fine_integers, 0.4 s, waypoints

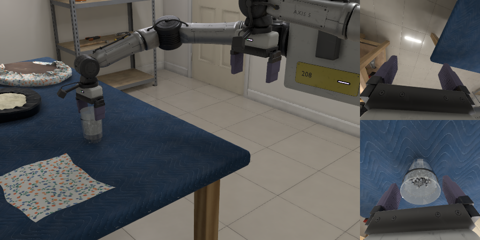R 526 -664 108, 1 0 -100, 0 -100 0, 94. L 448 -29 376, 0 0 -100, 0 -100 0, 94. Base. Camera 1284 527 684, -65 -64 -41, -70 72 -1
52573,-66425,10805,-31393,-55,-95,9400,44762,-2895,37636,-31416,-1,8,9400,0,0,0

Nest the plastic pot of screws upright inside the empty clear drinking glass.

52610,-66430,15996,-31397,-50,-92,9400,44784,-2927,37659,-31419,-1,3,9400,-19,2,0
